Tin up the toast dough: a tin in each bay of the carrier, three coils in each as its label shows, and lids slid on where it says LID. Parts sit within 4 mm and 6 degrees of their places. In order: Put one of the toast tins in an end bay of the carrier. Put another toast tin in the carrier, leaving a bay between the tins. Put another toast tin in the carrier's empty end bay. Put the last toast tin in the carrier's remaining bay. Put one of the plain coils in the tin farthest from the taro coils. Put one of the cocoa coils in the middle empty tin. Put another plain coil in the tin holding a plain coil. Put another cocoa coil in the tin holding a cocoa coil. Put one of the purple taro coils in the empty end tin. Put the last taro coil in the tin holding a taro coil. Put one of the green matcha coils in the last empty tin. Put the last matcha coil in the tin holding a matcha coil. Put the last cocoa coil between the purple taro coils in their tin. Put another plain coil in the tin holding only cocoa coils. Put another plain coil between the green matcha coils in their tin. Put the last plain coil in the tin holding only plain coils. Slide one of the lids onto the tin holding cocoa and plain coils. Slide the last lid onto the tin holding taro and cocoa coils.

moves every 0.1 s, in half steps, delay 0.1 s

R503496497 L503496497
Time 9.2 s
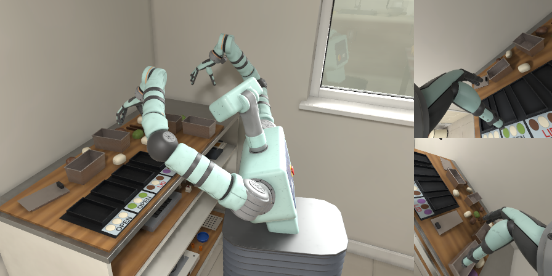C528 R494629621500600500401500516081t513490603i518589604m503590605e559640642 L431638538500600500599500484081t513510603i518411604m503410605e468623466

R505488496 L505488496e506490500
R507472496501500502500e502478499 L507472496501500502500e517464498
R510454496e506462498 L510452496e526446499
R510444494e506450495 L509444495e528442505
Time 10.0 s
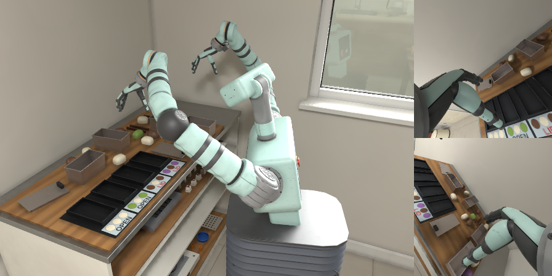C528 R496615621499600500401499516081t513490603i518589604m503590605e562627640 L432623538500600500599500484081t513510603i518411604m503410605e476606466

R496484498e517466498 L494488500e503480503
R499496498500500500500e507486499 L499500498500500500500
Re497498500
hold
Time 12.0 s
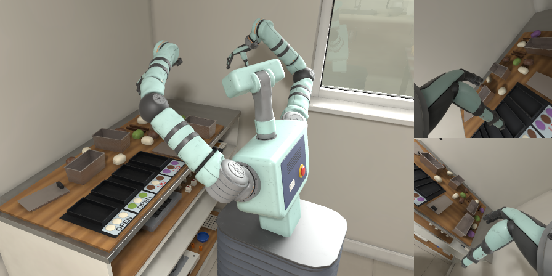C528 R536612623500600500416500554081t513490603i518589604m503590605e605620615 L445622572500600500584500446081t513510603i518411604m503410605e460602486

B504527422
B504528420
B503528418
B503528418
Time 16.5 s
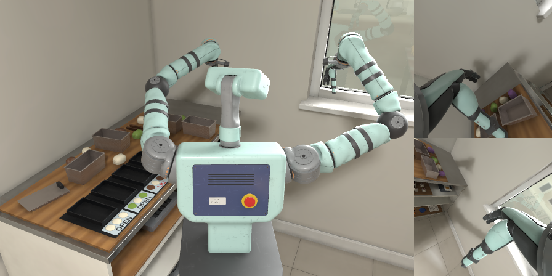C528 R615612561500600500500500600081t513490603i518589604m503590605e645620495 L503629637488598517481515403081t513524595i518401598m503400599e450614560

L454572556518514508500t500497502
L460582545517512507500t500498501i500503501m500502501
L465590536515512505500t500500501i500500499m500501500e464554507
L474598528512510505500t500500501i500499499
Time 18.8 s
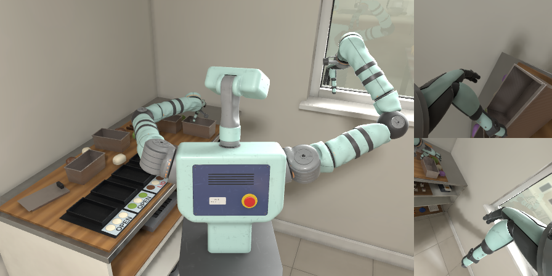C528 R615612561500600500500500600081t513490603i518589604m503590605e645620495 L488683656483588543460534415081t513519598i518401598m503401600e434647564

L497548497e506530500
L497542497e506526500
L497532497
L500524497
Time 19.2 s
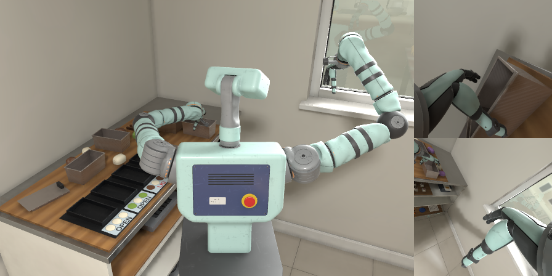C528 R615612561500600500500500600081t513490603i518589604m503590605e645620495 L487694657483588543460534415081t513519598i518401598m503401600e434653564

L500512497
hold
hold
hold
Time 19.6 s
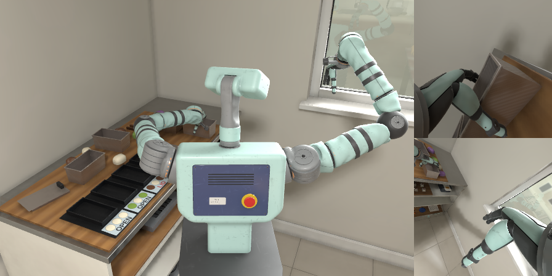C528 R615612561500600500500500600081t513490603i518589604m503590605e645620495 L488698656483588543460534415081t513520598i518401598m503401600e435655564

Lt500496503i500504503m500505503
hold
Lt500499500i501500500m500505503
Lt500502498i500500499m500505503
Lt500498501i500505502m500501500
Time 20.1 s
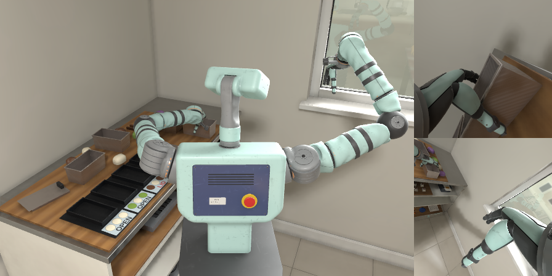C528 R615612561500600500500500600081t513490603i518589604m503590605e645620495 L488698656483588544460534415081t513518600i518402599m503405603e435655564

Lt500483506i500511505m500503500
Lt500472507i500516506m500506500
Lt501467505i500520506m500510501
Lt502476503i500522505m500511501
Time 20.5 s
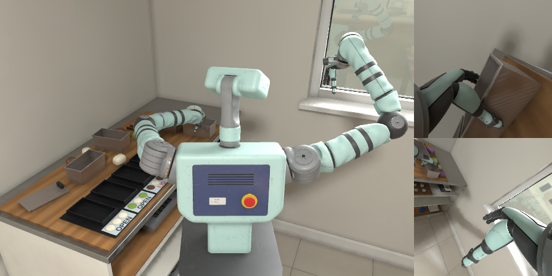C528 R615612561500600500500500600081t513490603i518589604m503590605e645620495 L488697656483588544460534415081t512506604i518404601m504406603e435655564

Lm500512501
hold
Li499521505
hold
L497498497
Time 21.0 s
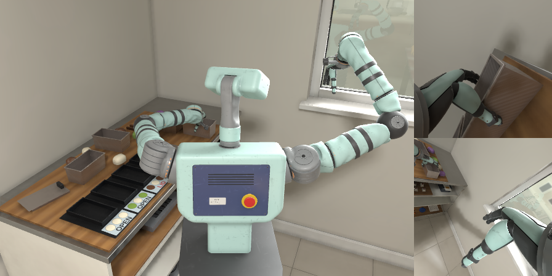C528 R615612561500600500500500600081t513490603i518589604m503590605e645620495 L488697657483589543460534415081t512505604i517406601m504408603e435655564

L497492497
L497478497
L499462498
L499446496
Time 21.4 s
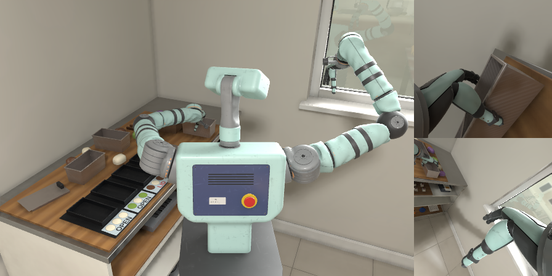C528 R615612561500600500500500600081t513490603i518589604m503590605e645621495 L487695657483589543460534415081t513507604i517408602m504409603e434654564

L498434494t500478502i500518504
L488432484
L474438464498500501500e464460486
L456450443e440462473
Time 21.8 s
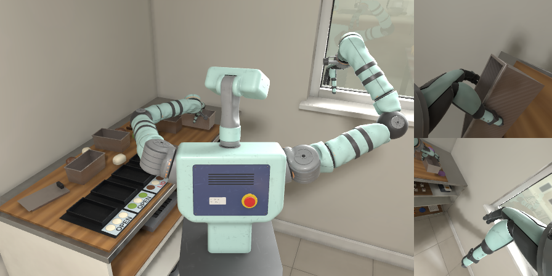C528 R615612561500600500500500600081t513490603i518589604m503590605e645620495 L486682654483588543460534415081t513507604i517408602m504410603e432648564

L443462425498498501500
L435474413497498503500
L433484410
L434490409497500503500
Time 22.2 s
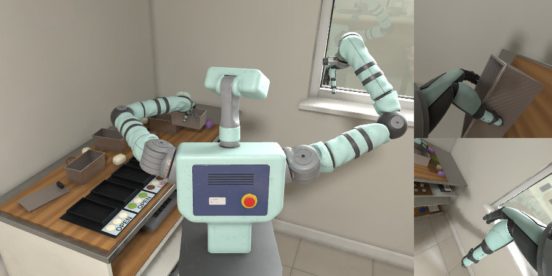C528 R615612561500600500500500600081t513490603i518589604m503590605e645621495 L474675638481588543460533414081t513507604i518408602m504410603e416641555

L434494409
L434496409497498503500
L431498409495498504500e440474419
L431502409t499478502i500517504m499509501e447472411
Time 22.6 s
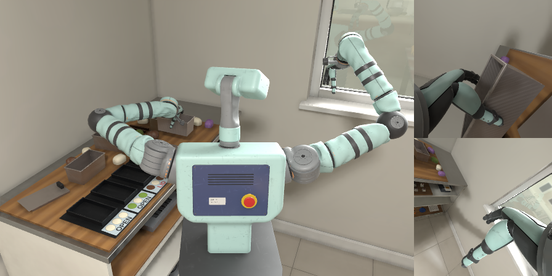C528 R615612561500600500500500600081t513490603i518589604m503590605e645621495 L459674618479588542460531414081t513507604i518408602m504410603e399637540

L434504409497498503500
L434508409497498503500
L434512412
L437520415497500503500
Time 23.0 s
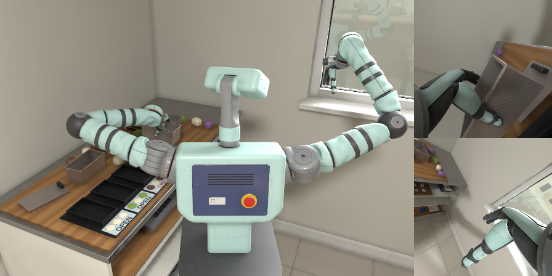C528 R615612561500600500500500600081t513490603i518589604m503590605e645620495 L445676599477588541460529413081t512507604i518408602m503410603e389631518

L442532421495500504500
L456540437
L474542461
L487532482
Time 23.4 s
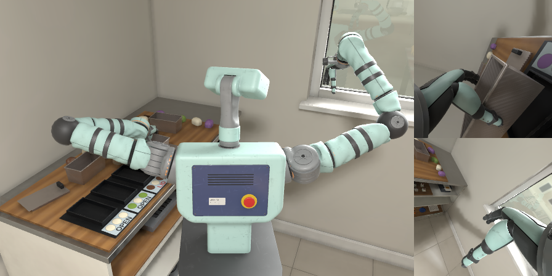C528 R614612561500600500500500600081t513490603i518589604m503590605e645620495 L434683584476589539459527413081t512507604i518408602m503410603e386626497

L493514492
hold
L500496497498500501500
hold
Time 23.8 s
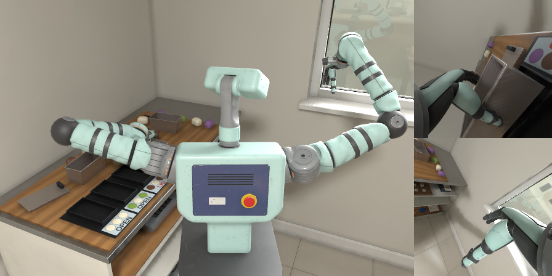C528 R614612561500600500500500600081t513490603i518589604m503590605e645620495 L433687583475589539459527413081t512507604i518408602m503410603e386625496

hold
L502498499497502497500t500479502i500516504m500510502
L503500500496506495500
L503506500496506495500
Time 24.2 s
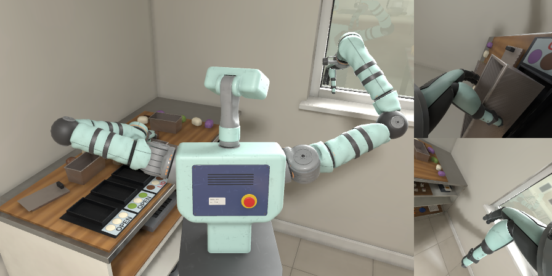C528 R614612561500600500500500600081t513490603i518589604m503590605e645620495 L433687583477590537458526413081t512507604i518408602m503410604e385626496

L503514500496506498500
L506512500499504498500
L507508499
L507504499503500497500
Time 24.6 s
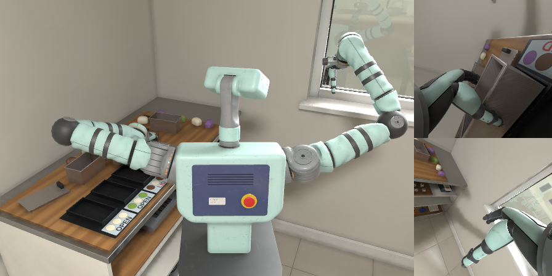C528 R614612561500600500500500600081t513490603i518589604m503590605e645620495 L434690583480591537455525414081t512507604i518408602m503410604e385626497

L507502499502500496500
L503504497503500495500
L499506496505500496500
L499506496505500496500
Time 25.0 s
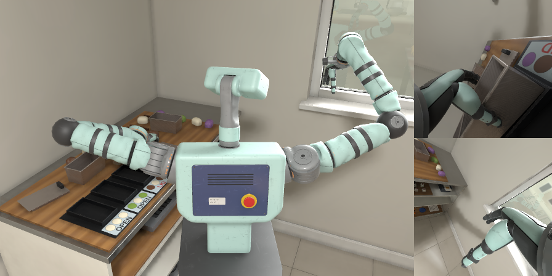C528 R614612561500600500500500600081t513490603i518589604m503590605e645620495 L435692583483591539456528415081t510507604i518408602m503410604e385627498

L499506496503500495500
L496510495503498495500t503480503
L495514494505498496500
L498508494503500497500
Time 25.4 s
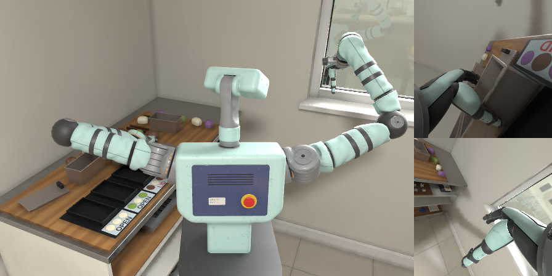C528 R614612561500600500500500600081t513490603i518589604m503590605e645620495 L434695583486590541458532415081t511508604i518408602m503410604e385627498

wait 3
Lt501490502i500508503m500505501
Lt500499500i500500501m500500501
L500496497t500501500i500499499m500499499
L502492499t500502500i500500499m500499499
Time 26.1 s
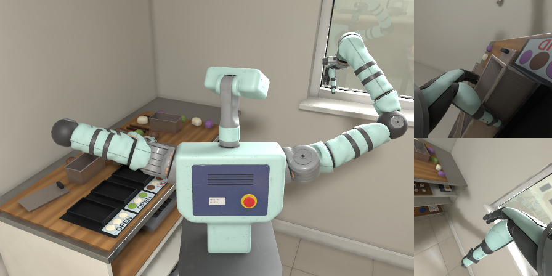C528 R614612561500600500500500600081t513490603i518589604m503590605e645620495 L434695583487590542458533415081t511508603i517405601m503409605e385628498

L502478499t500502500i500499499m500498498
L500460497t500501500i500498498m500498498
L500440497t501508496i500491494m500492495
L500428497t499512493i500492495m500493496
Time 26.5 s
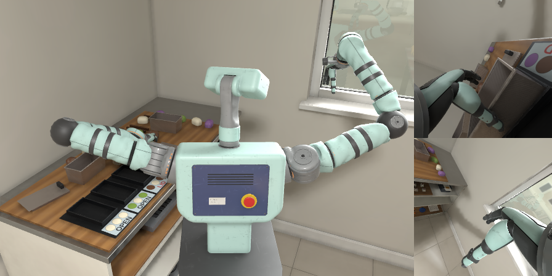C528 R614612561500600500500500600081t513490603i518589604m503590605e645620495 L434690583486590542458533415081t511512603i517404600m503406602e385626495

L499428498497500500500t500511493i500495497m500496498
L495434504496500498500t501504497i500500501
L478450517492500497500t502499500i500503502
L458468531487498498500t503498502i500504503
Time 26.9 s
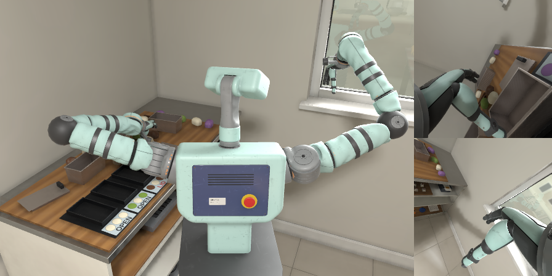C528 R615612561500600500500500600081t513490603i518589604m503590605e645620495 L433675583487591539458531414081t512522597i517398596m503401599e387621489

L437482547480498499500
L421492558475498498500t500499500
L416496562478498496500t499499500
L413496562483496493500
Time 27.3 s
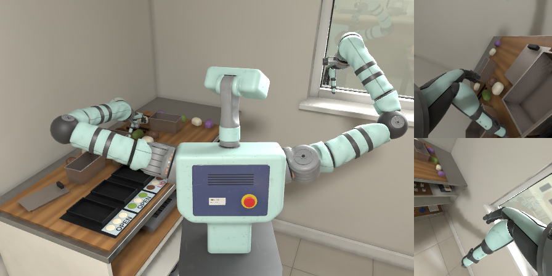C528 R615612561500600500500500600081t513490603i518589604m503590605e645620495 L418672594488596524460518410081t513520598i517402599m503401599e386623494

L412496560494496490500
L412498560502496487500
L411500559512496484500
L411502556518496481500
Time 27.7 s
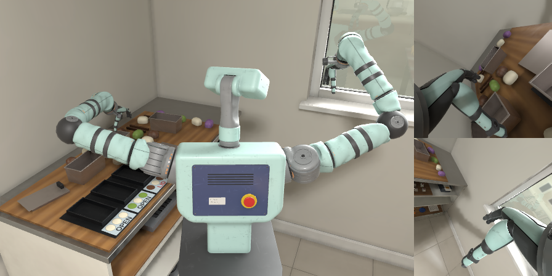C528 R614612561500600500500500600081t513490603i518589604m503590605e645620495 L399672609497598521464518409081t513520598i517402599m503401599e386629505

L418510552517496483500
L430520545514496485500
L454532529508498491500
L479538513503498495500
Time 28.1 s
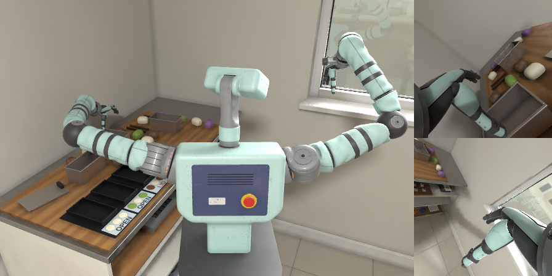C528 R614612561500600500500500600081t513490603i518589604m503590605e645620495 L383675620510594531469533411081t513520598i517402599m503401599e386637514

L493524501502498499500
hold
L502498496
hold
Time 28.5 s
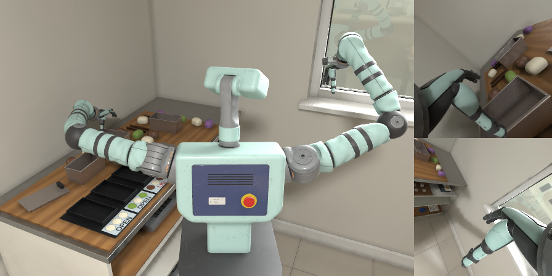C528 R614612561500600500500500600081t513490603i518589604m503590605e645620495 L381680621511594532470534411081t513520598i517402599m503401599e386641517

hold
hold
L503496497
L504496499
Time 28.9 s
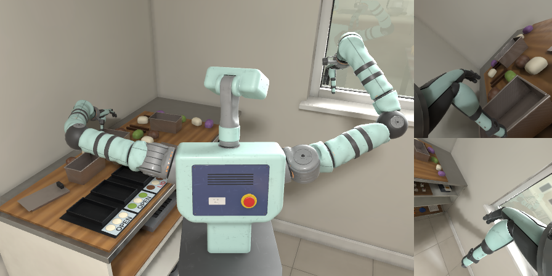C528 R614612561500600500500500600081t513490603i518589604m503590605e645620495 L382680621511594532470534411081t513520598i517402599m503401599e386641517

hold
hold
hold
L500524497
L499550496e498536501
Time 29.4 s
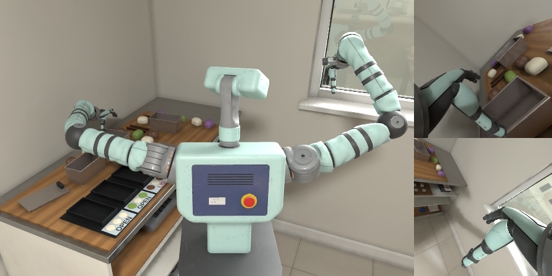C528 R614612561500600500500500600081t513490603i518589604m503590605e645620495 L382680621511594532470534411081t513520598i517402599m503401599e386641517

L499562496e497552503
L497564497e500554503
L499552498e501546507
L500534497e503534500
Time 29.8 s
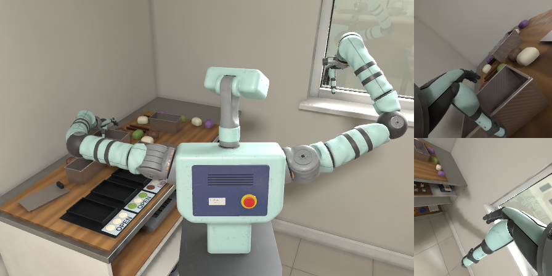C528 R614612561500600500500500600081t513490603i518589604m503590605e645621495 L382693621511594532470534411081t513520598i517402599m503401599e386651517

L503516497
hold
hold
hold
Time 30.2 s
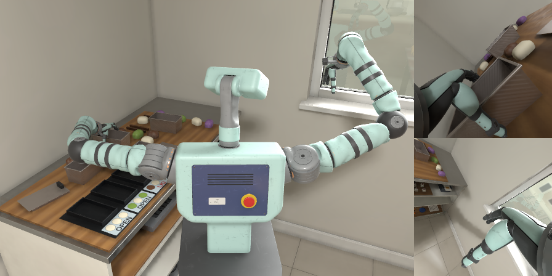C528 R614612561500600500500500600081t513490603i518589604m503590605e645620495 L382698621511594532470534411081t513520598i517402599m503401599e386655517

Lt500498501i500503502m501502502
Lt500496502i500505503m501504503
Lt500497502i500506503m500505503
Lt500502499i501500500m500505503
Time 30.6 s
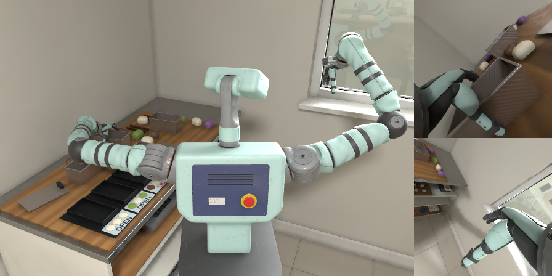C528 R614612561500600500500500600081t513490603i518589604m503590605e645620495 L382698621511594532470534411081t513519599i517403600m504402601e386655517

Lm500505503
Li500499499m500505502
L500498497m500505502
Lt500497501i500504501m500502500
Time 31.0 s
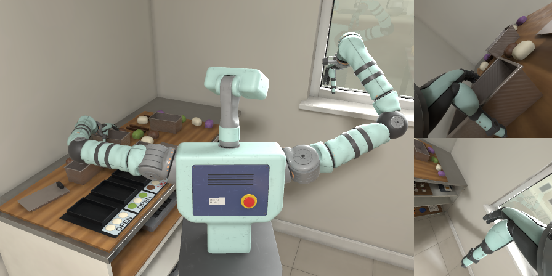C528 R614612561500600500500500600081t513490603i518589604m503590605e645620495 L382698621511594532470534411081t513520598i518403600m504408604e386655517

Lt500486505i500510504m500504501
Lt501477507i500516505m500508501
Lt501477506i499517505m500510501
Lt501481503i499517504m500511501
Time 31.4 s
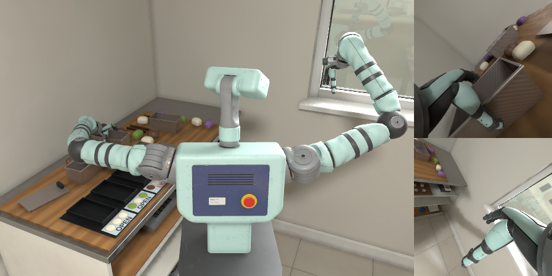C528 R614612561500600500500500600081t513490603i518589604m503590605e645620495 L382698621511594532470534411081t512509602i518408602m504412605e386655517

Lt500481503i499519505m500511501
hold
hold
L500494497
L500486497
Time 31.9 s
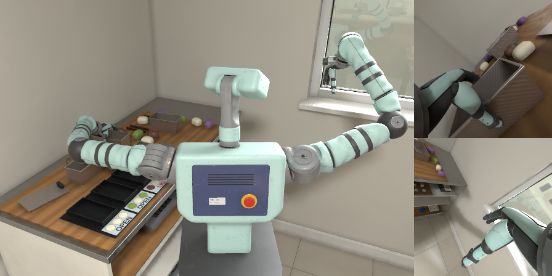C528 R615612561500600500500500600081t513490603i518589604m503590605e645620495 L382697621511594532470534411081t512509603i517409602m503414605e386655517

L502472499
L502458499
L500444497500504500500
L503434495500510500500
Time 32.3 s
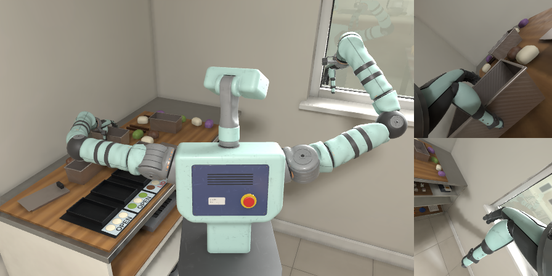C528 R614612561500600500500500600081t513490603i518589604m503590605e645620495 L382692621511594532469534411081t512509603i517410603m503414606e386652517

L518430490501516502500
L534432484501522502500
L557444474498530501500
L578456464498534501500
